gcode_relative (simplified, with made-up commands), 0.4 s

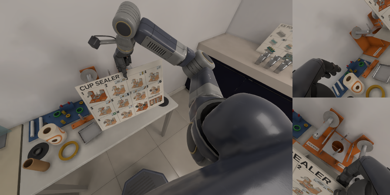R 499 -176 472, -21 0 -98, 98 -2 -21, 0, tips 15 40 124, 22 53 125, 9 52 124, -10 43 56, -22 42 50. L 322 353 383, 32 -12 -94, -88 32 -34, 96, tips 15 12 123, 21 -106 124, 4 -106 125, -13 -107 122, -28 -104 102. Base. Head -33 50. Camera 98 -41 797, 54 -35 -77, -54 -84 0

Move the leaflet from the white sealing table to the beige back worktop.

T1 G91 G1 X0.3 Y0.5 Z-0.2 A-0.1 B0.2 C0.0 S0.1
T2 G91 G1 X0.2 Y0.6 Z-0.2 A-0.1 B0.0 C0.0 S96.0
M100 (base) 10.7 -49.1 -1.3
